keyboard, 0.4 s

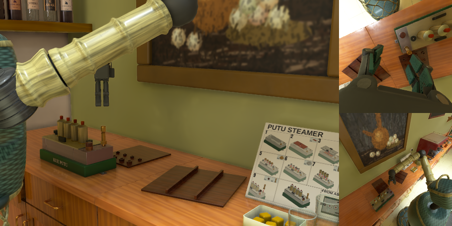R -265 231 1463, -1 100 0, -17 0 98, 70. Base. Camera 536, 0 19 98, 100 -1 0

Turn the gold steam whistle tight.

esc
